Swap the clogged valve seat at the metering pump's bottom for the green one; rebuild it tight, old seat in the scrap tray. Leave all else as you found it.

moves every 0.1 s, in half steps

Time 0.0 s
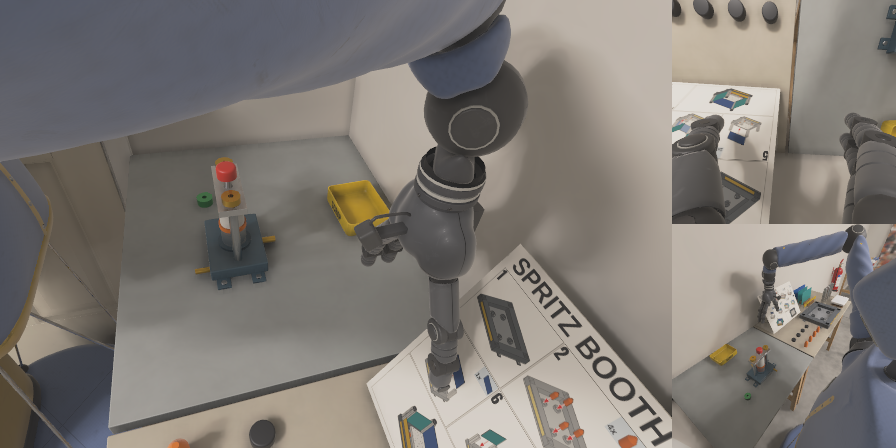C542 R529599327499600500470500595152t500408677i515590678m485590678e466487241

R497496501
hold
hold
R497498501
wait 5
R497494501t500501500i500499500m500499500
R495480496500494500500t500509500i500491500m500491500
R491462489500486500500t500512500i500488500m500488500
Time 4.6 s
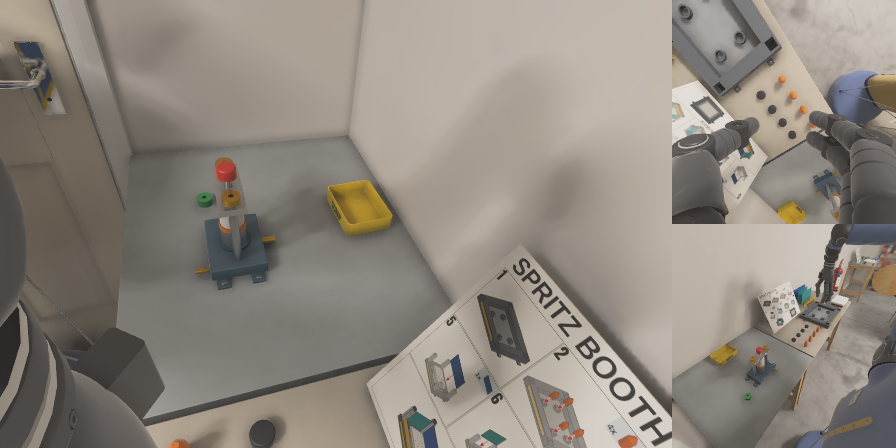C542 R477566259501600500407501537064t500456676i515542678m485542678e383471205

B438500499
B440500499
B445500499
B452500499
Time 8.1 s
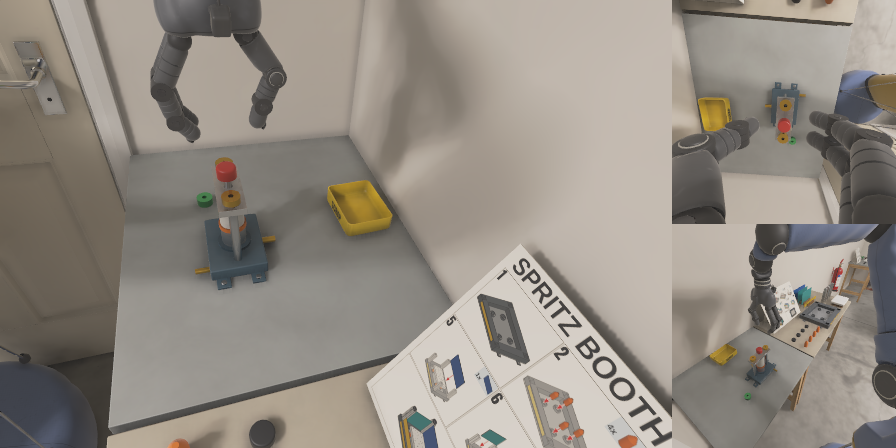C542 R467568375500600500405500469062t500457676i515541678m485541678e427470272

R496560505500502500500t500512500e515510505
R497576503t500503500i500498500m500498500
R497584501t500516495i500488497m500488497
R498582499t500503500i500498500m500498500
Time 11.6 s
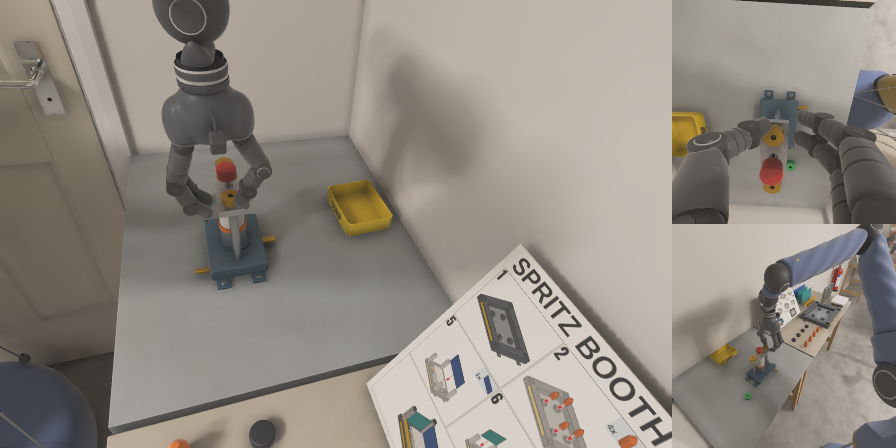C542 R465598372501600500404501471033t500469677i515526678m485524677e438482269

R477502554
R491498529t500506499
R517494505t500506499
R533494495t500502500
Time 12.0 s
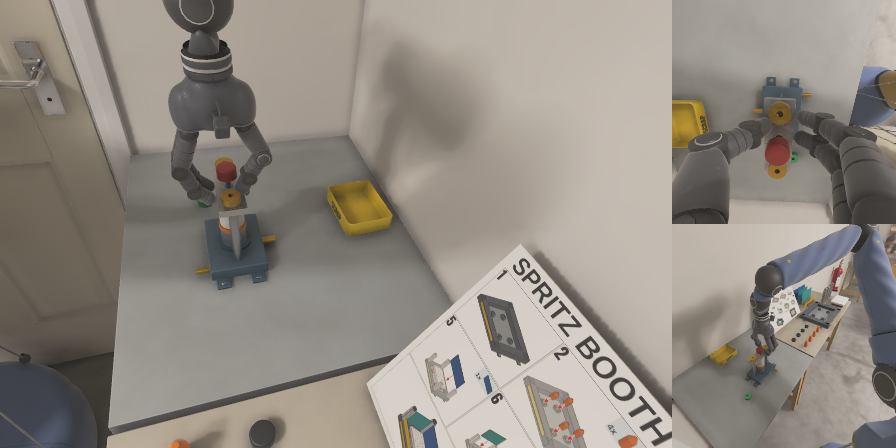C542 R464598379500600499404500471030t500473676i515526678m485525678e440481276

R534498492
R524498476t500499500i500498500
R517496459i500493499
R520496448i500491498
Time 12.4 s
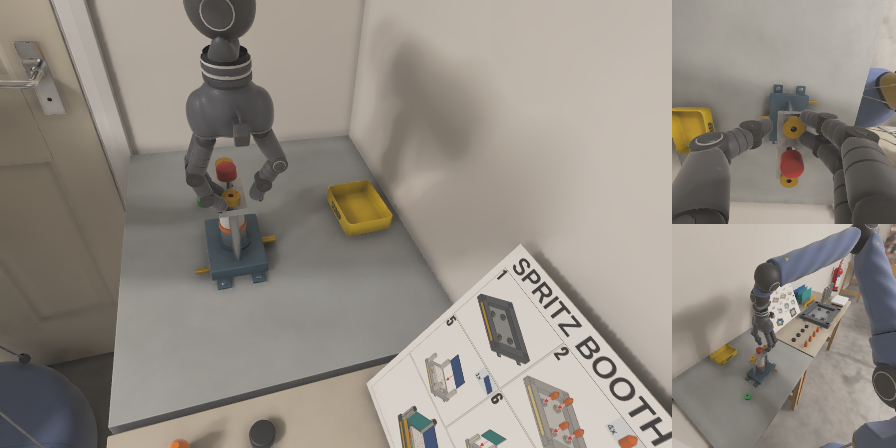C542 R470598375499600500404499471034t500473676i515528679m485533679e440483272

R521498446i500496499m500492499
R482498465i500499500m500487498
R438498491i500501500m500489498
R447496523m500497499
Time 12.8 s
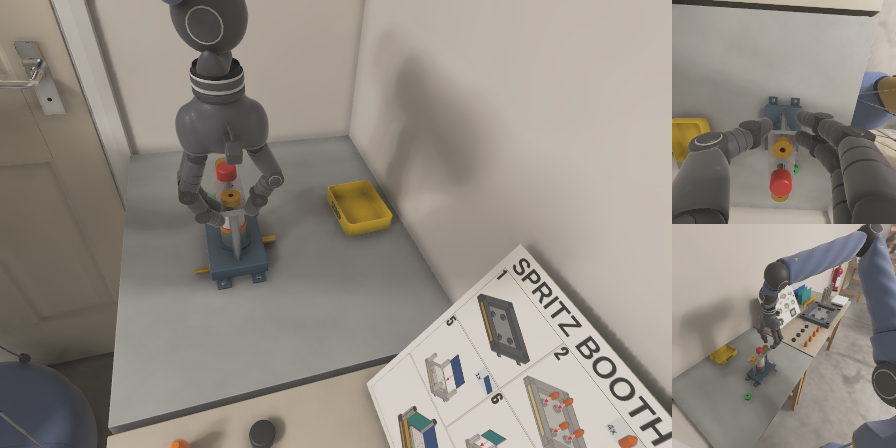C542 R467598367500600500404500470029t500473676i515524678m485524678e437485265

R478494550i500501500m500501500
R486498559
R477500554
R494498527t500507499
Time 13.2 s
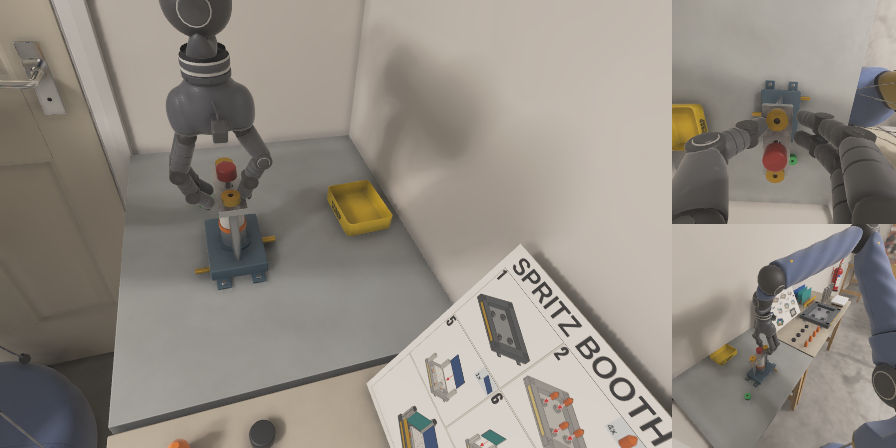C542 R463598378500600499404500471034t500469677i515525678m485525678e440481275

R517494505t500507499
R533496495t500502499
R533498494t500499500
R524498478
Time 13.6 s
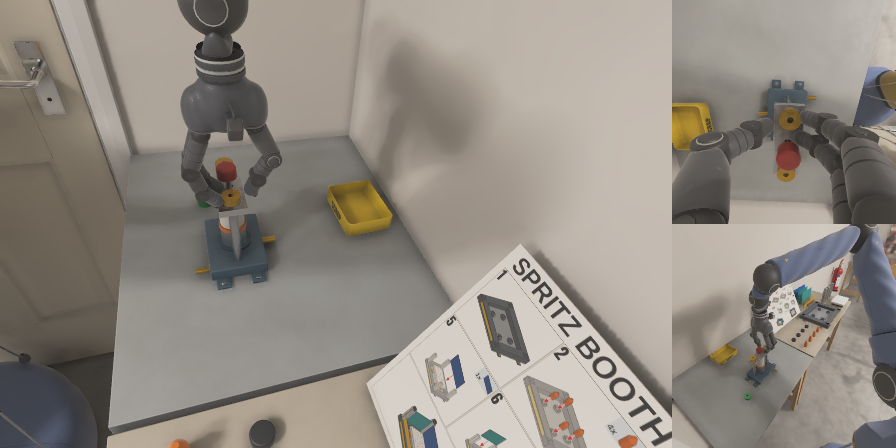C542 R468598378500600500404499471032t500474676i515532679m485525678e441481276

R517496459
R520496448i500491498
R522498444i500496499
R482498463i500499500m500487497
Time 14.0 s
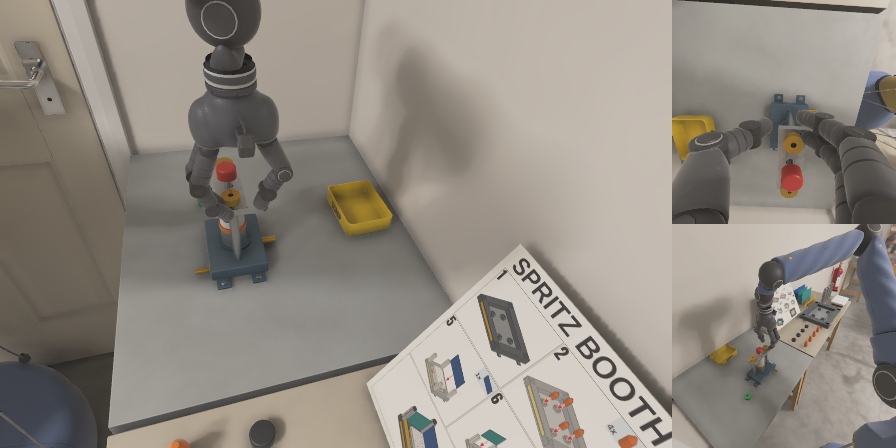C542 R473598369499600500404500471033t500473676i515525678m485533679e438485267

R438498489m500489497
R447496523m500497499
R478494552i500501500m500501500
R486498559m500502501
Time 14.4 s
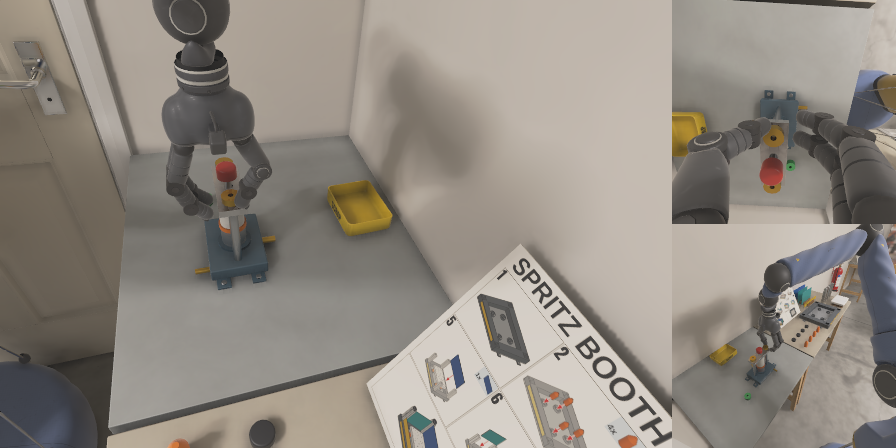C542 R465598372501600500404501471033t500469677i515525678m485524677e438483269

R477500554t500505499m500502501
R494496527t500507499
R517494505t500507498
R533496495t500502499
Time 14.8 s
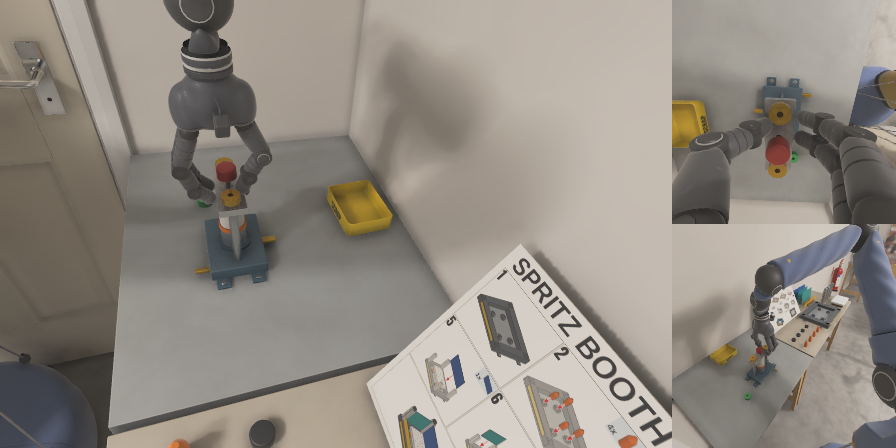C542 R464598379500600499404500471029t500474677i515526678m485525678e440481276

R533498494t500499500
R524498478
R517498459i500493499
R521496446i500491499
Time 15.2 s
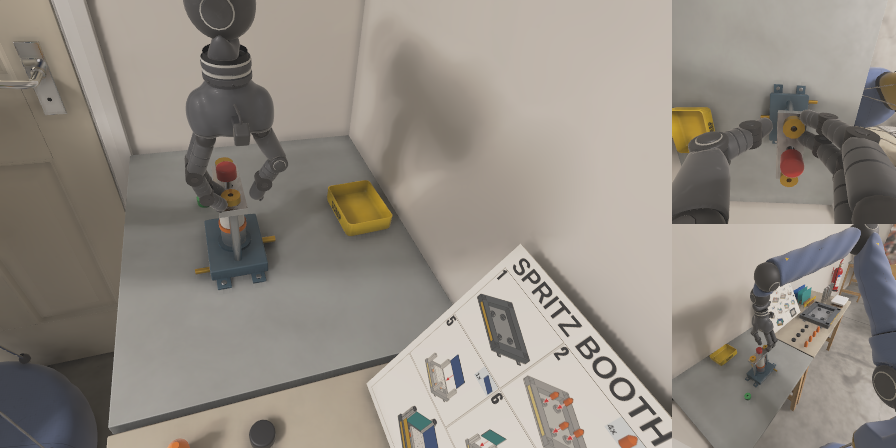C542 R470598375499600500404499471035t500473676i515528678m485533679e440483272

R522498444i500496499m500492498
R480498464i500499500m500487497e483506467
R436498491i500501500m500489498
R447494523m500497500
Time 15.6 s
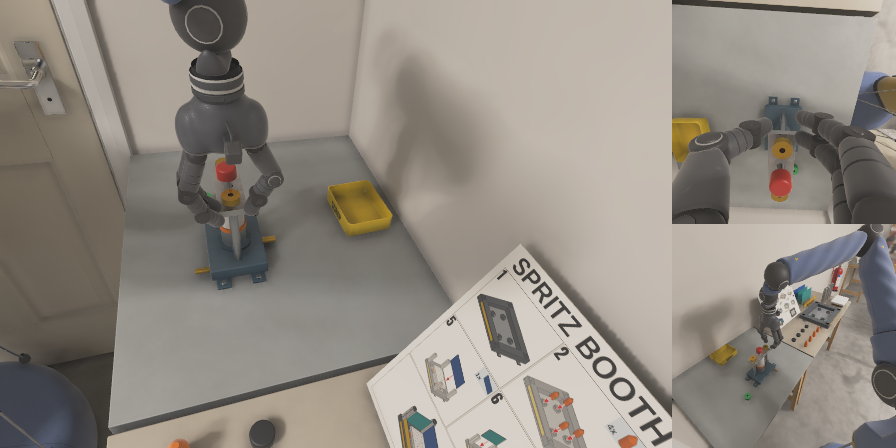C542 R467598367500600500404500470029t500473676i515524678m485524677e436485265

R480494550m500501500
R488500559m500502501
R477502554
R492496527t500506499
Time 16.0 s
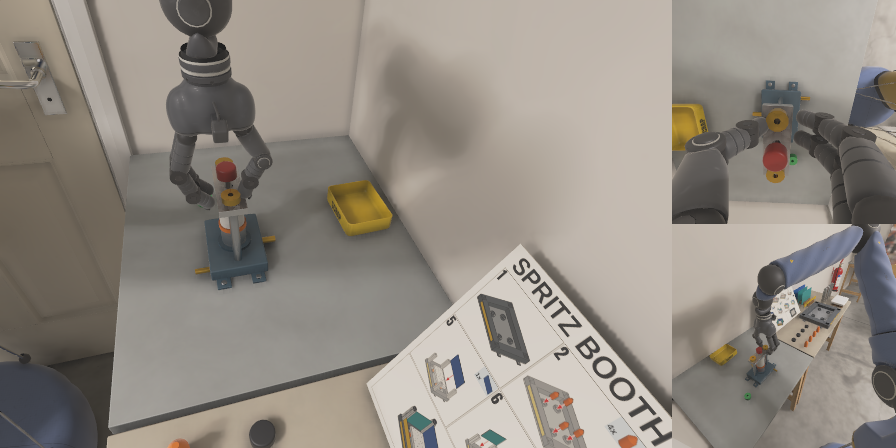C542 R463598378500600499404500471034t500469677i515525678m485525678e439481275

R518494503t500506499
R533496495t500502500
R533498494
R524498478t500499500
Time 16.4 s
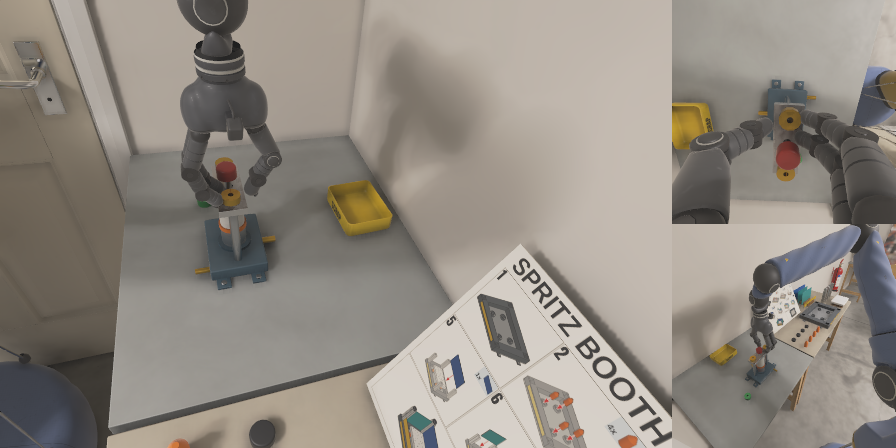C542 R468598378500600500404499471032t500474677i515531679m485525678e440481276

R517498459i500493499
R520496448i500492498
R522498444i500496499m500492498
R482498463i500499500m500488497
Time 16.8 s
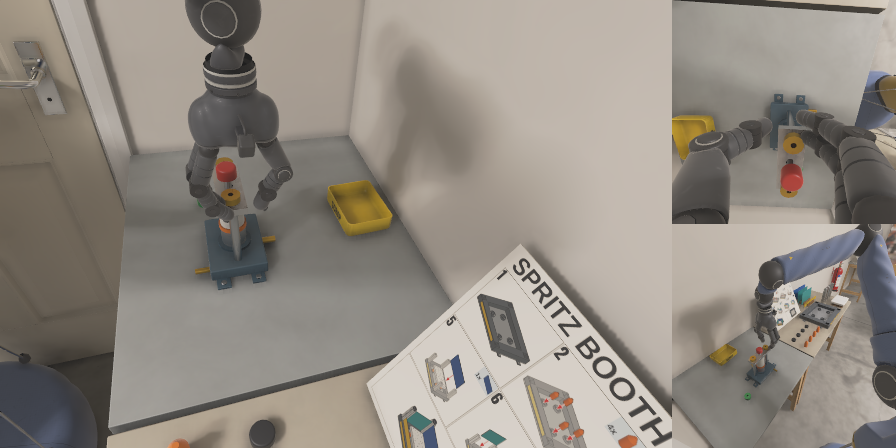C542 R473598369499600500404500471033t500473677i515525678m485532680e438485267

R438498491i500501500m500489497
R446496525m500498499
R478494552i500501500m500501500
R486498559
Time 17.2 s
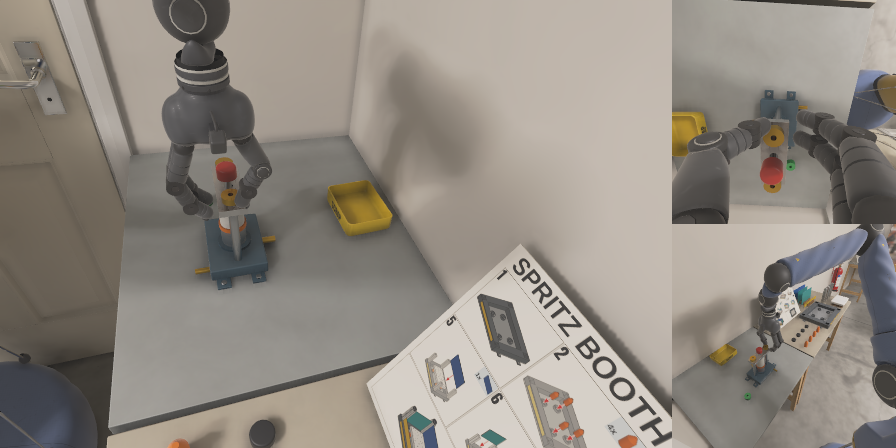C542 R465597372501600500404501471033t500469678i515525678m485524677e438483269

R478500552m500502501
R492496527t500507498
R515494505
R518496497
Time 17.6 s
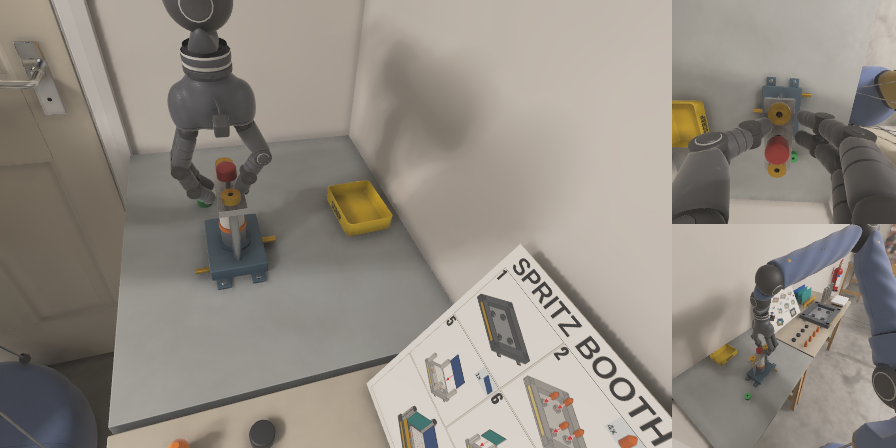C542 R464598379500600499404500471030t500474676i515525678m485526678e440481276

Rt500500501
R500498500t500499501
hold
R498496499
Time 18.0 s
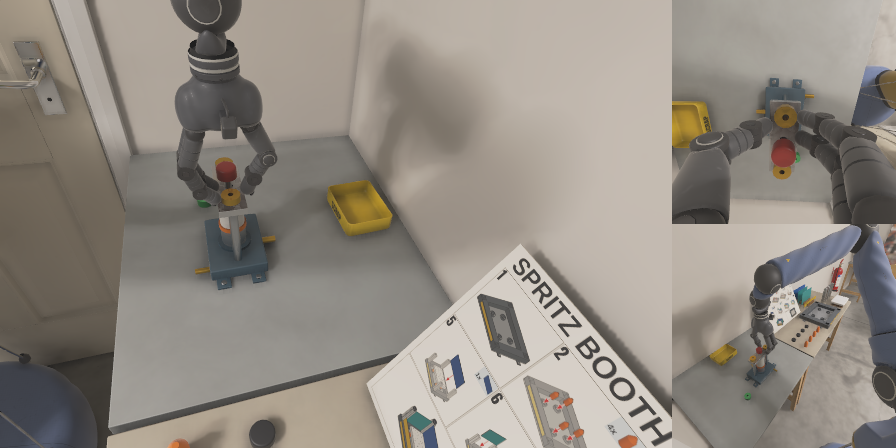C542 R466598379500600500404500471030t500473677i515526678m485526678e440481276

R511498499
R523498494
R522498477
R519496458i500493499
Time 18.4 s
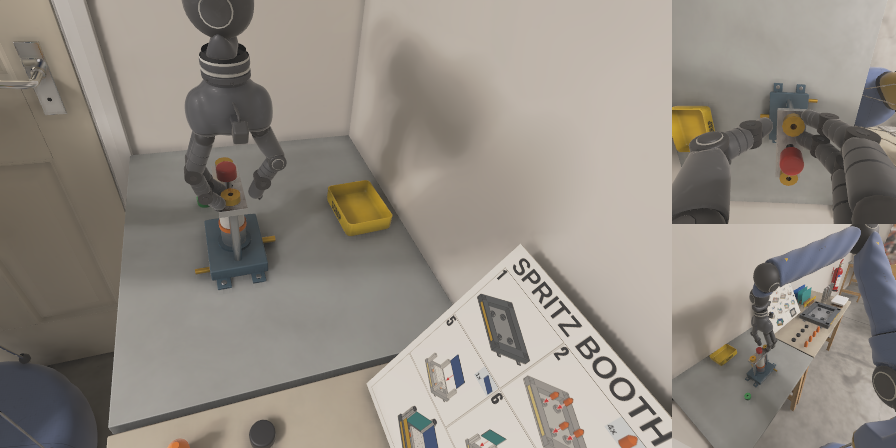C542 R470598376499600500404499471034t500473677i515530679m485530679e440482275

R523496446i500491499
R521498446i500496499m500492498
R480498464i500499500m500487497
R436496491i500501500m500488497
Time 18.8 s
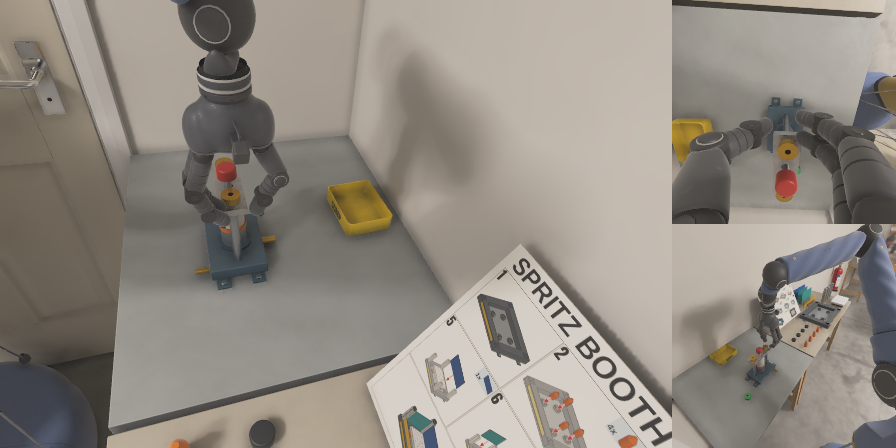C542 R469598367500600501404500470029t500473677i515524678m485526678e437485265

R447494523m500497500
R480496550m500501501
R488500559i500501500
R477500554t500504499
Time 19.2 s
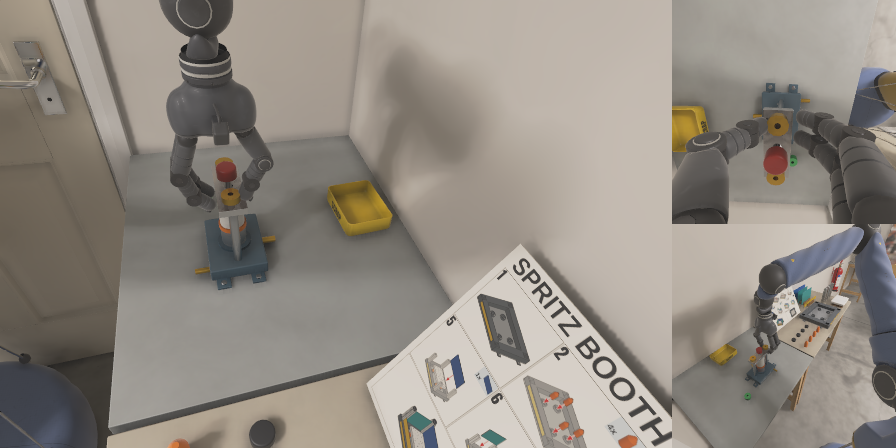C542 R464598377500600499404500471034t500468678i515525678m485525678e439482272

R491496529t500506498m500501500
R517494505t500506498
R533496495t500502499
R534498492
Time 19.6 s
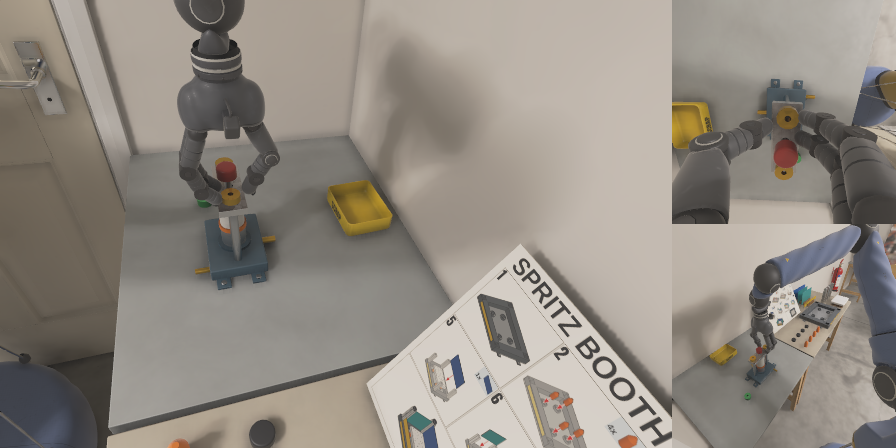C542 R467598379500600500404500471031t500474676i515529679m485525678e440481276

R524498478t500499501
R517496459i500493499
R520496448i500492498
R522498444i500496499m500492498
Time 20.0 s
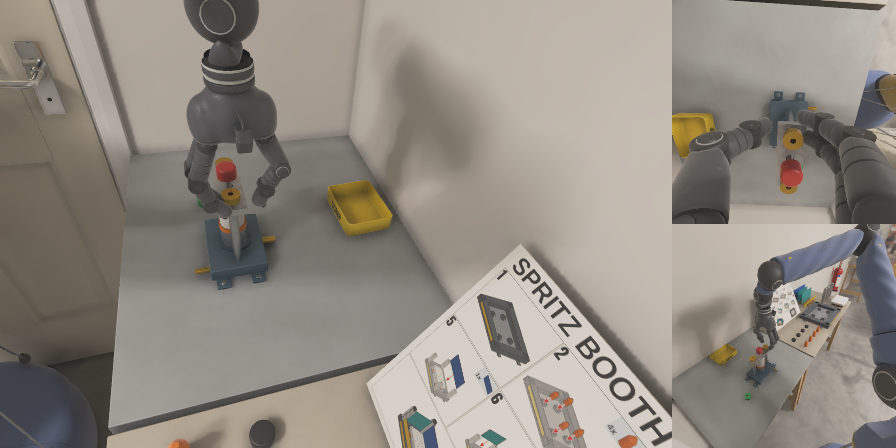C542 R472598370499600500404500471034t500473677i515525678m485535680e439484269

R482498465i500499500m500487497
R438498491i500501500m500489497
R447496523m500498500
R478494550i500501500m500501501
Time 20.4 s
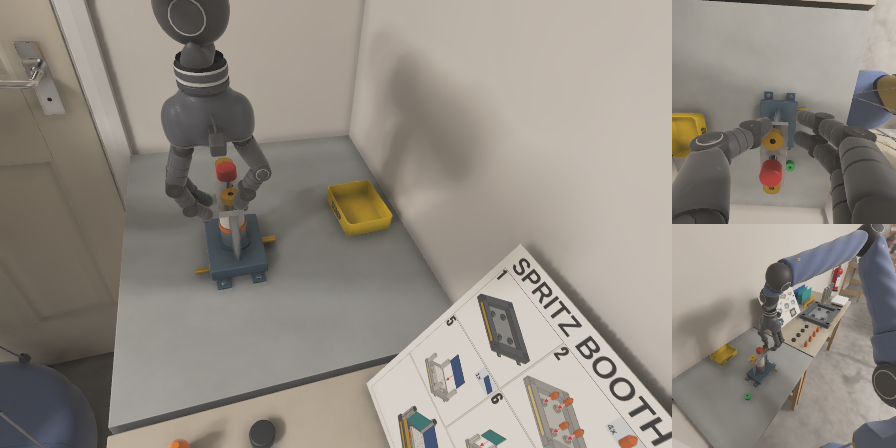C542 R464597371501600500404501471031t500471677i515525678m485524677e437484266

R486498559
R477500554m500502500
R492496527t500506498m500501500
R517494505t500506498
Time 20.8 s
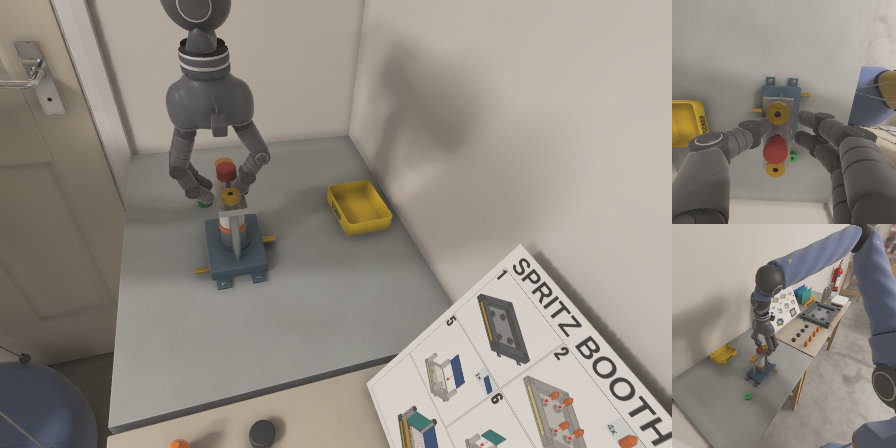C542 R463597379500600499404500471030t500472677i515525678m485525678e440481276

R533496495t500503499
R533498494t500501500
R524498478t500499500
R517498459i500493499e492510466
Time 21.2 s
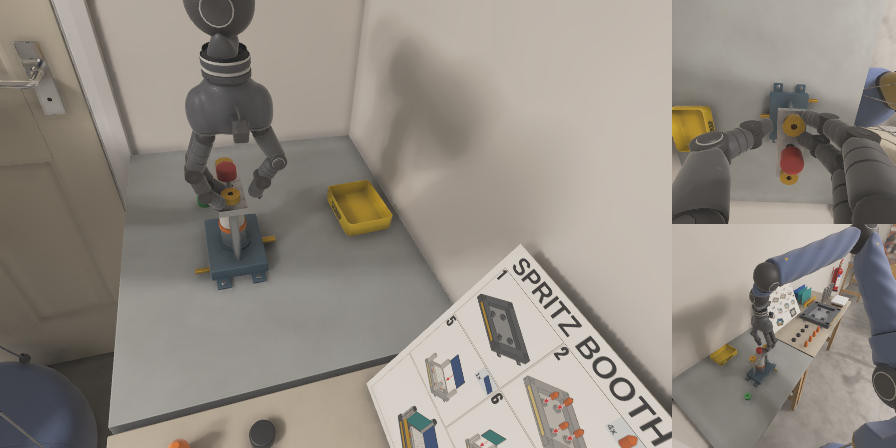C542 R470598376499600500404499471034t500474676i515530679m485530679e440482274

R520496448i500491499
R522498444i500496499m500492498
R482498463i500499500m500487498
R438498489i500501500m500489497e478490483
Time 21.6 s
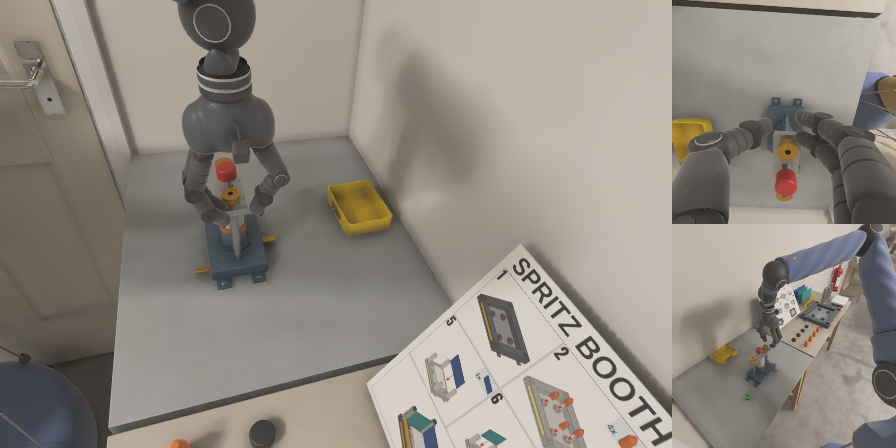C542 R469598367500600501404500470029t500473676i515524678m485525678e437484265

R446496525m500498499e490474520
R478494552m500501500
R486498559
R478500552m500502501
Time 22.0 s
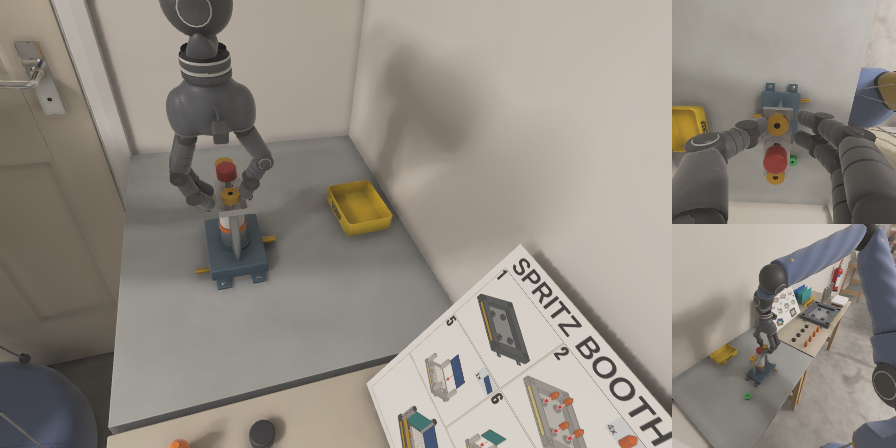C542 R463598377500600499404500471034t500468677i515525678m485525678e437479274

R494496527t500507499
R517494505t500507499
R533496495t500502500
R534498492
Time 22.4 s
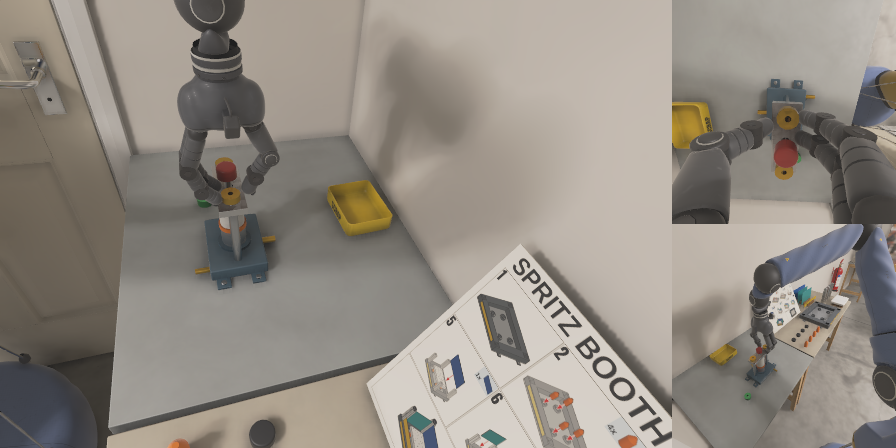C542 R467598379500600500404500471030t500474676i515529679m485525678e438478277

R524498478t500498500
R517496459e482496471
R520496448t500499500i500492498e475494467
R520496448i500496499m500491498
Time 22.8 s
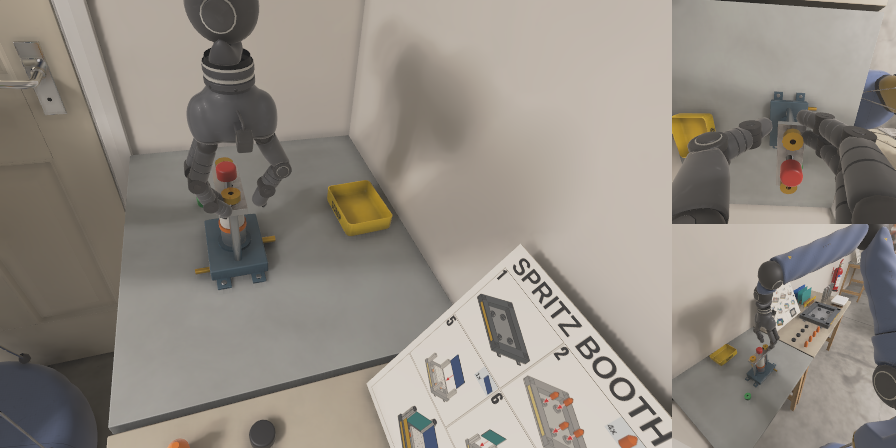C542 R471597372499600500404500470035t500473676i515526678m485536680e435478272

R482498465i500499500m500487497
R438498489i500501500m500489497
R447496523m500498500
R478496550m500501501
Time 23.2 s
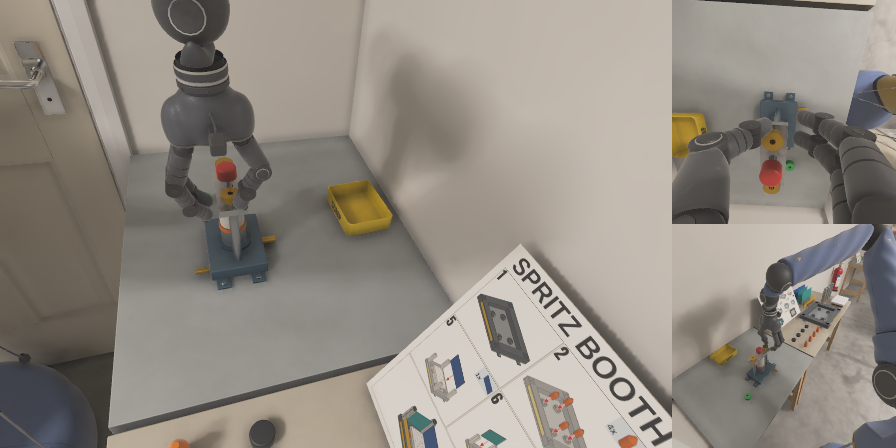C542 R464597371501600500404501471031t500471677i515525678m485523677e433478268

R486498559m500503501e534508544
R478500552t500504499e532512533
R494498527t500507499
R516496503t500506499
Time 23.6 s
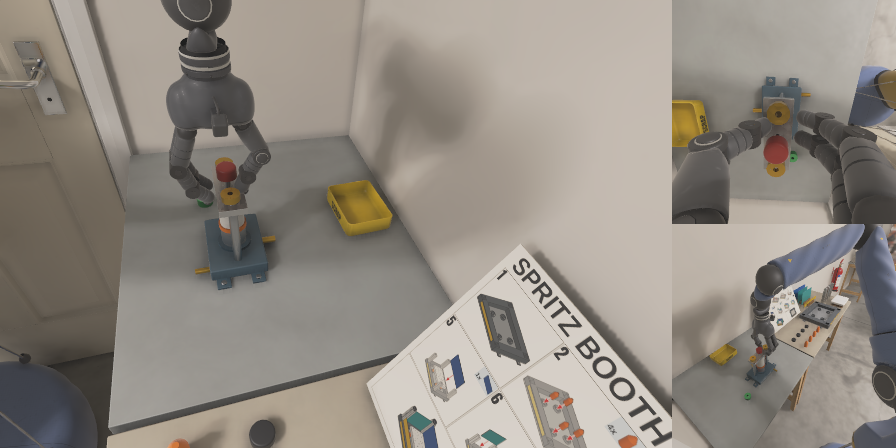C542 R464597379500600499404500471030t500473677i515526678m485526678e437477277

R524496484t500501500
R518498476
R505498483
hold
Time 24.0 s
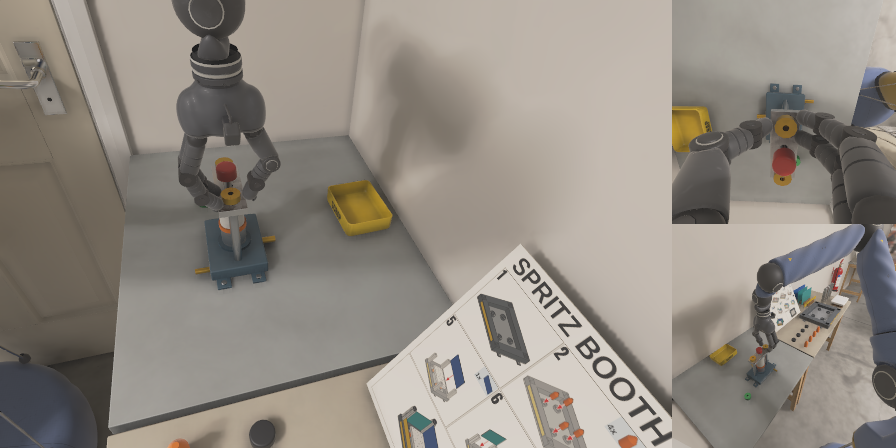C542 R467598376500600500404500471029t500474677i515526678m485526678e437479274

hold
hold
R498498499
hold
